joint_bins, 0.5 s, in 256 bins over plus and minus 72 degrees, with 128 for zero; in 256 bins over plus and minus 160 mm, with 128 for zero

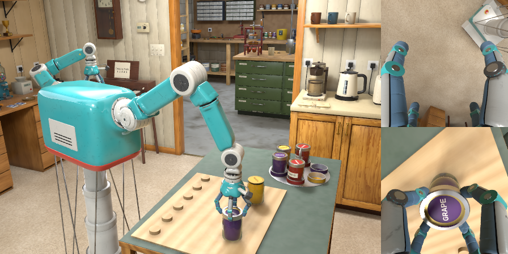R joints -1 129 -79 105 -18 25 -1, 82 -682 950, 1 0 -100, -42 91 0, 64, tips 0 -38 123, 38 0 122, 0 39 122, -39 0 123. L joints 46 92 -16 112 -73 113 -52, 346 440 1197, 0 0 -100, 0 -100 0, 126, tips 0 73 123, 73 0 123, 0 -73 123, -73 0 123. Torso joints 523. Base. Camera -842 -1293 1645, 72 62 -33, 64 -76 -3

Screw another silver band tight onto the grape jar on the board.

103 130 145 128 153 125 206 99 128 128 128 128 129 129 128 128 128 128 129 128 128 128 128 128 128 128 128 255 128 128 128 128 128 128 128 128 128 128 128 128 128 128 128 128
